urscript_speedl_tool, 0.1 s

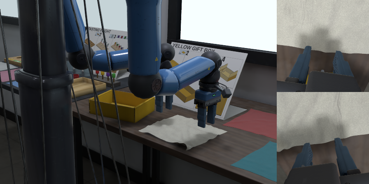R 249 487 1243, 0 100 0, 73 0 69, 44. L 107 485 1395, 1 100 -1, -74 0 -68, 44. Base. Camera 553, 0 29 96, 100 -1 0

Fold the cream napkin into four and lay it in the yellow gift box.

speedl(in_tool([0.000, -0.002, 0.139, 0.00, 0.00, 0.00]), a=5) # right
rq_move(135) # right
speedl(in_tool([-0.001, 0.004, 0.139, 0.00, 0.00, 0.00]), a=5) # left
rq_move(136) # left
set_base([0.000, 0.000, 0.00])
